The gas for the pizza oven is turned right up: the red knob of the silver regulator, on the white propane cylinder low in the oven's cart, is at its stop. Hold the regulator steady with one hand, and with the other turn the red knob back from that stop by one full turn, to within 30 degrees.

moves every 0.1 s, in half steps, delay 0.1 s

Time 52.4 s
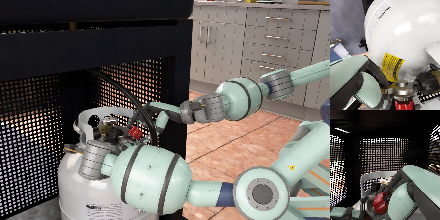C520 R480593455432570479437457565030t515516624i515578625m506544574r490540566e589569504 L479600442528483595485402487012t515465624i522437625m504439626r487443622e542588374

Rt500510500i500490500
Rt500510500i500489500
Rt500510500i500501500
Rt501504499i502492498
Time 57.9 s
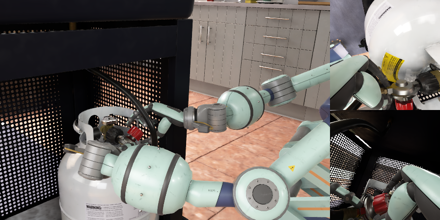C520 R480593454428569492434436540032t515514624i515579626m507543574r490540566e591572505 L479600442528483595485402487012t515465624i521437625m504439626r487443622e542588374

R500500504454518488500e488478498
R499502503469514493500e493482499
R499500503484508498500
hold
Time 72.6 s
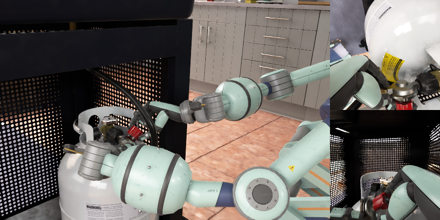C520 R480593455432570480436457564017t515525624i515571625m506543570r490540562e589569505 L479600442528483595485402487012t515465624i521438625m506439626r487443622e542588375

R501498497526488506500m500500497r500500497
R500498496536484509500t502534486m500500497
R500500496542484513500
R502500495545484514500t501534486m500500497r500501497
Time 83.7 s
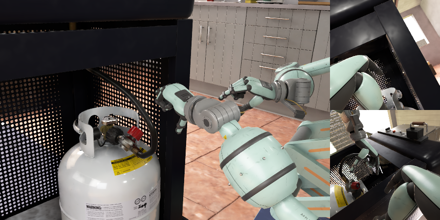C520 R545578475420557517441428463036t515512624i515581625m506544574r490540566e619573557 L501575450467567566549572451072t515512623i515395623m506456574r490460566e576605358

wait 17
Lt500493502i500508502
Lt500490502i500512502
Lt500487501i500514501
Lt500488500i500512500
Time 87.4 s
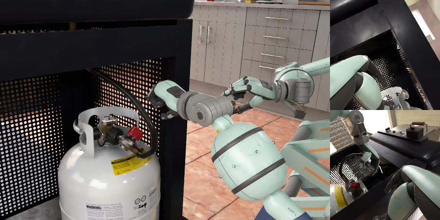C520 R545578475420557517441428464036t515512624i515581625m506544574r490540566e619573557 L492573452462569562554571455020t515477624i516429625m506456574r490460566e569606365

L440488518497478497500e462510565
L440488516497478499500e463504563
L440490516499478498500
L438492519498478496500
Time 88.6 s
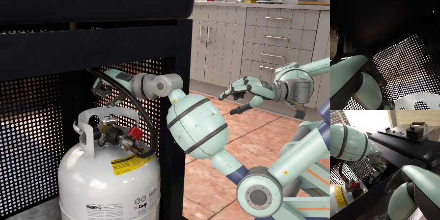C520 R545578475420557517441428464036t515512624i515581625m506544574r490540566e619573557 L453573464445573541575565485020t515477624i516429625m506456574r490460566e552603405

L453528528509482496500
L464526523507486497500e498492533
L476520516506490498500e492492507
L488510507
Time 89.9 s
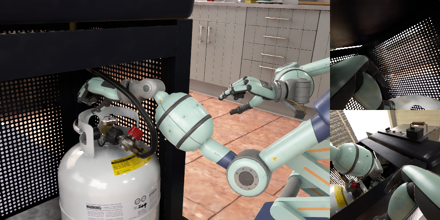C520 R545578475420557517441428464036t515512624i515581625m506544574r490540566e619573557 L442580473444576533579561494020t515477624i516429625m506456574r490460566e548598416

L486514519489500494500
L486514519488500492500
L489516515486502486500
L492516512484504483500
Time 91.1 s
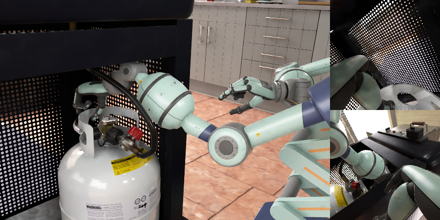C520 R545578475420557517441428464036t515512624i515581625m506544574r490540566e619573557 L440589478472595516592532475020t515477624i516429625m506456574r490460566e538585422

hold
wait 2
Lt500498500i500502500
Lt500495500i500505500
hold
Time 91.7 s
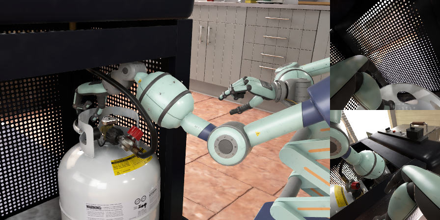C520 R545578475420557517441428464036t515512624i515581625m506544574r490540566e619573557 L440589478472595515592531475016t515475624i516432626m506456574r490460566e538585422

Lt500496500i500505500
Lt500496500i500505500
Li500505500
Lt500496500i500505500
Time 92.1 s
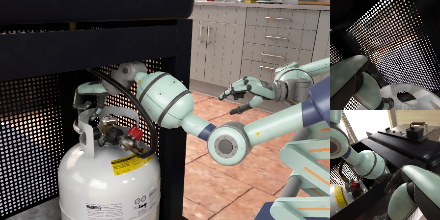C520 R545578475420557517441428464036t515512624i515581625m506544574r490540566e619573557 L440589478472595515592531475009t515471624i516437626m506456574r490460566e538585422

Lt500496500i500506500
Li500506500
Lt500496500i501506500
Lt500496500
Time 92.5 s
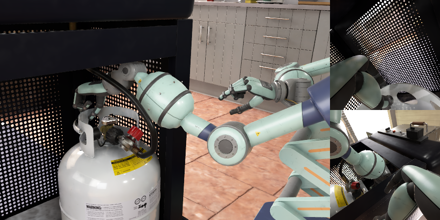C520 R545578475420557517441428464036t515512624i515581625m506544574r490540566e619573557 L440589478472595515592531475002t515467624i516442626m506456574r490460566e538585422

Li500501499
Lt500496500
Lt500496500
Lt499496500
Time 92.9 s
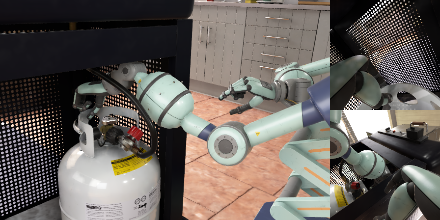C520 R545578475420557517441428464036t515512624i515581625m506544574r490540566e619573557 L440589478472595515592531475000t516461624i516442626m506456575r490460566e538585422

Lt499496500
Lt500498500
Lt501491496i502511496m500500498r500500499
Lt503478489i505524489m500500497r500500497
Lt505467481i508535480
R500500500 Li507534480m500500497r500500497
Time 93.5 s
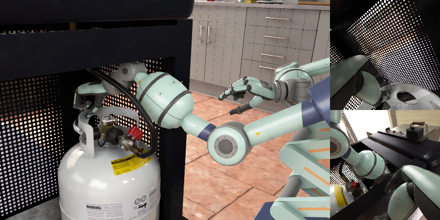C520 R545578475420557517441428464036t515512624i515581625m506544574r490540566e619573557 L440589478472595515592531475000t515456623i516445625m506456572r490460564e538585422

L499498503t505470483m500500497r500500497
L497498503502502499500m500500497r500500497
L497498508m500500497r500500497
L496500510502502499500
L496500512502504499500i507531481m500500497r500499497
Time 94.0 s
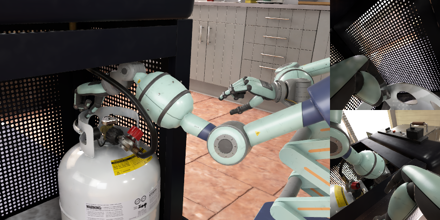C520 R545578475420557517441428463036t515512624i515581625m506544574r490540566e619573557 L440589478473595516592531475000t514457623i517446624m506456568r490460560e538584423

L495500513
L491500515t507468482i506530482m500500497r500499498
L492500516503504501500
L489502515i506528483m500500497r500499498
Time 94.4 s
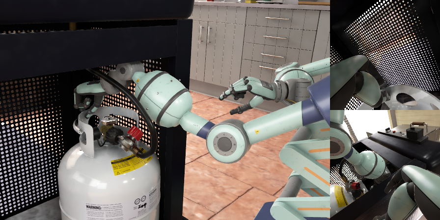C520 R545578475420557517441428463036t515512624i515581625m506544574r490540566e619573557 L439589479473595517592530474000t512460623i517448624m506456565r490459557e537583423

L489502515
L489502515503502501500t509465481i505527484m500499498r499499499
L488502513
L488502513503502501500t508465481i506528482
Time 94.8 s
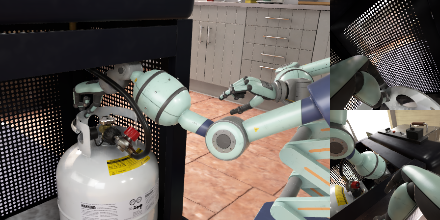C520 R546578475420557517441428463036t515512624i515581625m506544574r490540566e619573557 L438589480474595518591531473000t512461624i517449624m506455563r490458556e537582424

L486502514
L486502514503502501500
L486504514503504501500
L486504514
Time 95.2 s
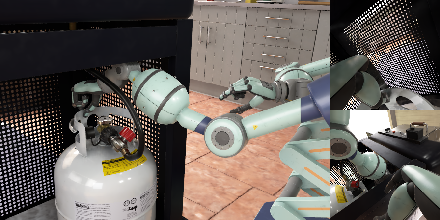C520 R546578475420557517441428463036t515512624i515581625m506544574r490540566e619573557 L437589482474595519591530472000t510462624i517451623m506455562r489457556e536580425

L486504512
L486504514503502501500
L486506514i505524484
L485506515
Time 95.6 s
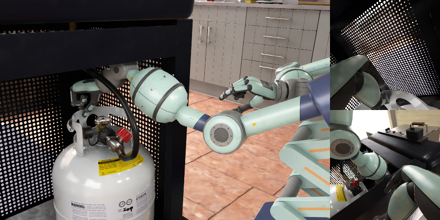C520 R546578475420557517441428463036t515512624i515581625m506544574r490540566e619573557 L436589483475595520591530472000t509464624i518453622m506455562r489457556e535578426

L485506515
L486506514503504501500
hold
L489506511
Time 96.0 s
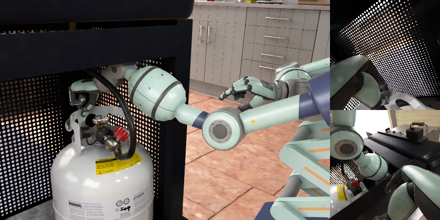C520 R546578475420557517441428463036t515512624i515581625m506544574r490540566e619573557 L435589484476595521591530471000t508464624i518453622m506455562r489457556e534577426

hold
L491506510
hold
hold
hold
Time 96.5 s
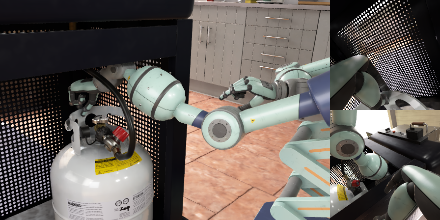C520 R546578475420557517441428463036t515512624i515581625m506544574r490540566e619573557 L435589484476595521591530471000t508464624i518454622m506455562r489457556e534576427

L494506511
L495506513503504501500
L495506515
L496506517505504502500
L497506519505504502500
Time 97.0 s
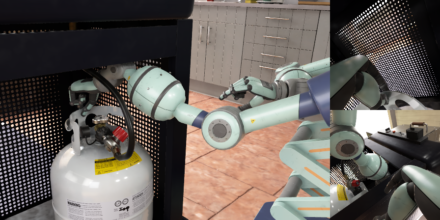C520 R546578475420557517441428463036t515512624i515581625m506544574r490540566e619573557 L435589485476595522591530470000t506464624i518454622m506455562r489457556e535577426

L494506517504506500500
L495506519
L495506519503506501500
hold
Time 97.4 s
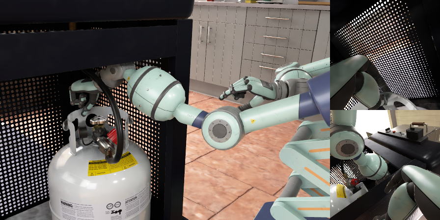C520 R546578475420557517441428463036t515512624i515581625m506544574r490540566e619573557 L436589486477594524590530469000t504464623i518455621m506455562r489457556e534576427

hold
L494506511503502501500t517462482i504519488
hold
hold
L495506509
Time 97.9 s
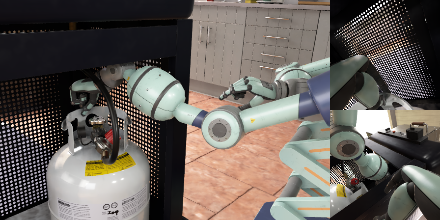C520 R546578475420557517441428463036t515512624i515581625m506544574r490540566e619573557 L436589487477594524590530468000t501463622i519458620m506455562r489457556e534576427

L495506504501504502500
L496506502
L497506497499504503500
L493506494497504503500
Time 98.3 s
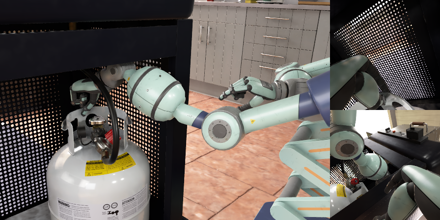C520 R545578475420557517441428463036t515512624i515581625m506544574r490540566e619573557 L436589486477594524589530467000t501462622i518457621m506455562r489457556e535577426

L492506490497504503500i504519486
L488506487495504504500
L485506485494504502500
L484506481494504502500
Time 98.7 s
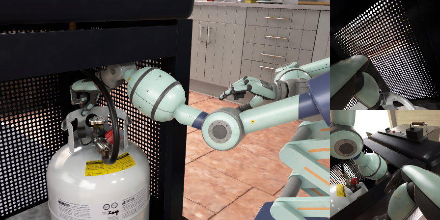C520 R546578475420557517441428464036t515512624i515581625m506544574r490540566e619573557 L436589486476595522588531465000t502462623i519456621m506455562r489457556e534577426

L481506480495502504500
L478506479495500504500t515464483
L478506479495500504500
L478506479495500504500t516463482
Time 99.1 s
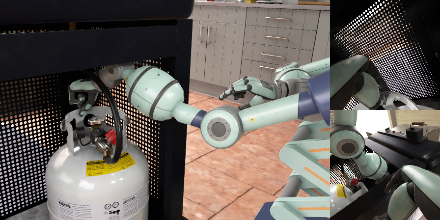C520 R546578476420557517441428464036t515512624i515581625m506544574r490540566e619573557 L434589485475595520588531464000t503462623i519455621m506455562r489457556e533575426

L476506479495500504500
L476506479495500504500
L476506479495500504500
L478506479495500504500
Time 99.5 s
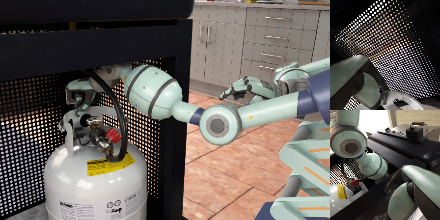C520 R545578475420557517441428464036t515512624i515581625m506544574r490540566e619573557 L432589484473595518588532464000t504463623i518454621m506455562r489457556e533573426

L479506480495500504500
L479504480495498504500
L478506479495498504500
L478506479495498504500
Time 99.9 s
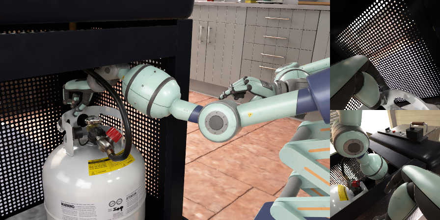C520 R545578476420557517441428464036t515512624i515581625m506544574r490540566e619573557 L429589484471594515587533464000t505463623i518453622m506455562r489457556e532572427

L478504479
L478506479495500504500
L479506480495498504500
L481504480
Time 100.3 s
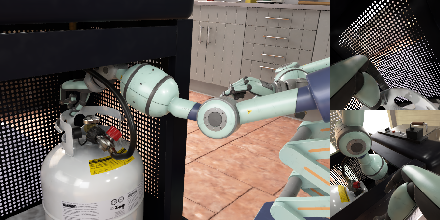C520 R545578475420557517441428464036t515512624i515581625m506544574r490540566e619573557 L427589483469594513587534465000t505463623i518452622m506455562r489457556e531570427

L484504481497500503500
hold
hold
hold
L488506481
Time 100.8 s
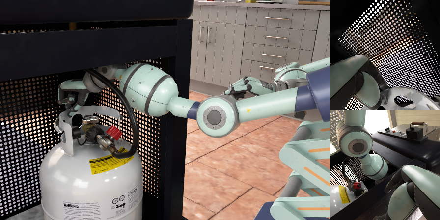C520 R545578476420557517441428464036t515512624i515581625m506544574r490540566e619573557 L426589482468594512587534465000t505463623i518452622m506455562r489457556e531569427

L485506480497498503500
L483506479497496503500
L483506479497496503500
L483506485498496505500
L481506486498496505500
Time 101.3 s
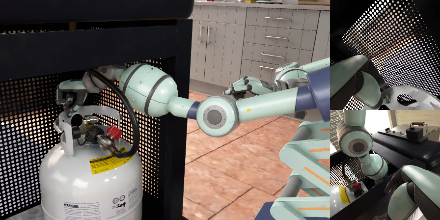C520 R546578475420557517441428464036t515512624i515581625m506544574r490540566e619573557 L425589481466594510588535467000t511464624i518452623m506455562r489457556e531569427

L481506486498496505500t506461481i505525484
L481506484496496506500t508461480
L481506484496496506500
L480506482498496505500
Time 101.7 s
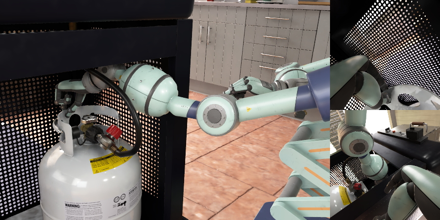C520 R546578475420557517441428464036t515512624i515581625m506544574r490540566e619573557 L423589480464593508588537469000t513464624i518451623m506455562r489457556e531569428

L481508484498496505500
L480508482498494505500
L480508482498494505500
L482508483497494508500
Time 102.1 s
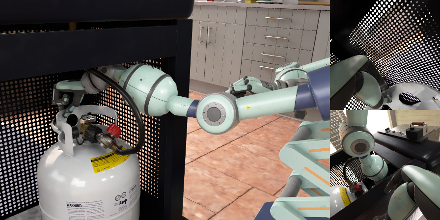C520 R546578475420557517441428464036t515512624i515581625m506544574r490540566e619573557 L421588479461592506588539472000t515464624i518451623m506455562r489457556e531568428

L485508489499498507500
L489508494
L490508497502502506500
L492508501503502507500
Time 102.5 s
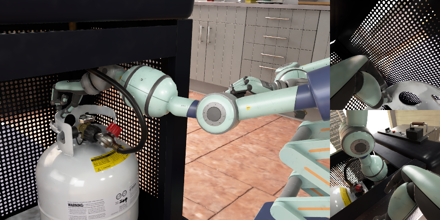C520 R546578475420557517441428464036t515512624i515581625m506544574r490540566e619573557 L421588478459591505587541473000t515464624i517451623m506455562r489457556e531569428

L491508504503502507500
L490508508502502506500
L489508511502502506500
L488508513505504507500
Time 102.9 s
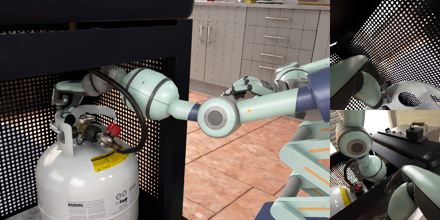C520 R546578475420557517441428463036t515512624i515581625m506544574r490540566e619573557 L421588479456589507585544473000t513464624i517451623m506455562r489457556e531570428

L487508516505504507500
L487508516502504506500
L487508516502504506500
L487508516505504507500
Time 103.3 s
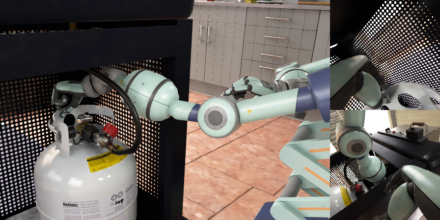C520 R546578475420557517441428463036t515512624i515581625m506544574r490540566e619573557 L420589480453588509584547472000t512464624i517451623m506455562r489457556e531570428

L487508516
L489508515
L490508513502502504500
hold
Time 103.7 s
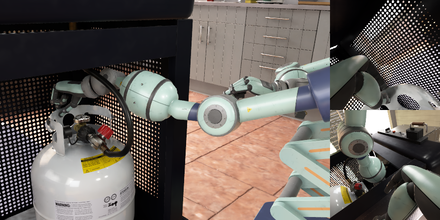C520 R546578475420557517441428463036t515512624i515581625m506544574r490540566e619573557 L419589482452587511583549472000t510463624i517451623m506455562r489457556e531569428

hold
hold
hold
L494506507t507470487i504520488
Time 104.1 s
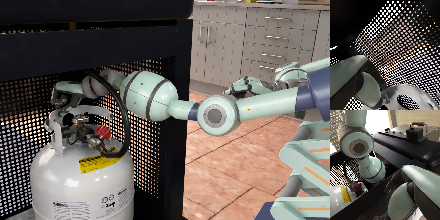C520 R546578475420557517441428463036t515512624i515581625m506544574r490540566e619573557 L419589482452587511583549472000t510463624i517451623m506455562r489457556e531569428

Lt502489497i501507497
L495506504t500501500i500499500
L497504503
L497506499t501500500i500499500
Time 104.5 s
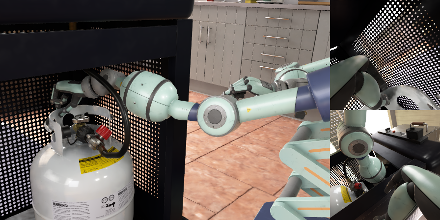C520 R545578475420557517441428464036t515512624i515581625m506544574r490540566e619573557 L419588482451587512582550472000t509467624i517450623m506455562r489457556e532570428

L499504498i500499500
L500504496t502501499i500497500
L500502496t503505500i498490501m500501503r500501503
L503496497t505509499i498483501r501502506
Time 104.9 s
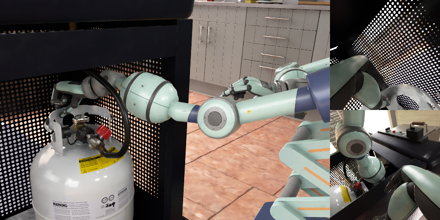C520 R545578475420557517441428464036t515512624i515581625m506544574r490540566e619573557 L419589481451586512582550472005t511469624i516443624m506455564r489458557e532571427

L504490498501502502500t504510500i498482501m500501507r501503507
L506488498502502504500i499490501m500500503r500501506
L507484497502502506500t501503501m500502505r500500504
L512480497502502506500m500501504
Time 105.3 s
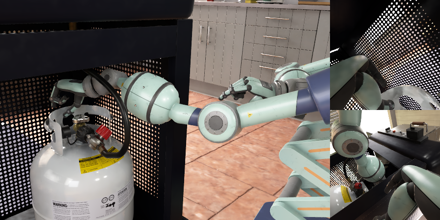C520 R545578475420557517441428464036t515512624i515581625m506544574r490540566e619573557 L420586481449585513580553472020t514477624i515429625m506456569r490460564e533574426

L514474497502502506500m500500505r500500502
L519472492504502509500r500500501
L521470489505504513500m500500502
L527478487509506516500m500500501
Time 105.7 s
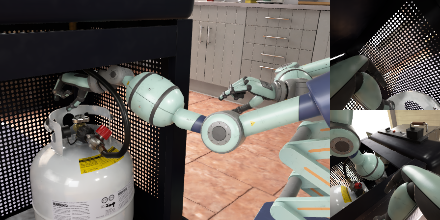C520 R545578475420557517441428464036t515512624i515581625m506544574r490540566e619573557 L424580480444581517576559472019t515477625i515430625m506457573r490460566e535580422

L533482485510508520500m500500501
L536488481512510519500
L540492477514512518500
L553494472513512516500
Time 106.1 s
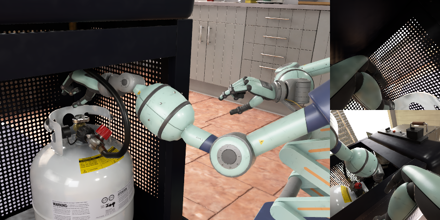C520 R545578475420557517441428464036t515512624i515581625m506544574r490540566e619573557 L432576476435570528565571473019t515477625i515430625m506457574r490460566e541591412

L564494467512512513500
L571492467509514505500
L571494467506514500500e526524420
L573494466504514494500e524516421
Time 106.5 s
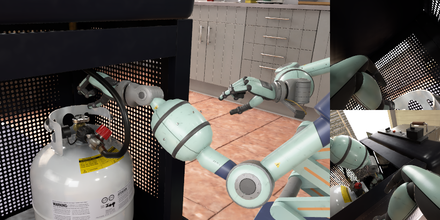C520 R545578475420557517441428464036t515512624i515581625m506544574r490540566e619573557 L447574469434564539558577472019t515477625i515430625m506457574r490460566e548600397

L573496468503514490500e523512428
L574496470501514491500e523508428
L574498470501516491500e524502426
L574500470503518490500
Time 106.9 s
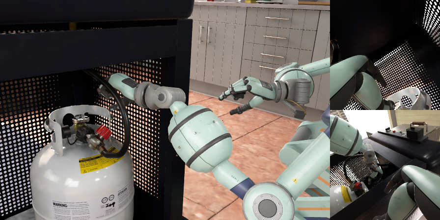C520 R545578475420557517441428464036t515512624i515581625m506544574r490540566e619573557 L463573462442567547559574467019t515477625i515430625m506457574r490460566e553602381

L572502471503518492500
L575502472502520495500
L574502474502522495500
L574504474502522495500
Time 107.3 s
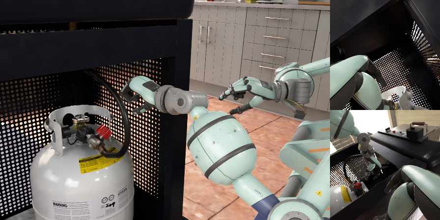C520 R545578475420557517441428463036t515512624i515581625m506544574r490540566e619573557 L480573456453568556556572460019t515477625i515430625m506457574r490460566e560600365

L572506475503522497500
L566506477505522496500
L561504480503520497500
L552504483503516497500
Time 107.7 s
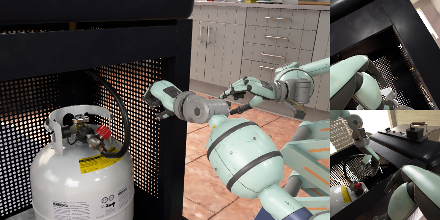C520 R545578475420557517441428463036t515512624i515581625m506544574r490540566e619573557 L496574451463568564551572453019t515477625i515430625m506457574r490460566e568594349

L539504489502514499500
L519502494
hold
L500500500
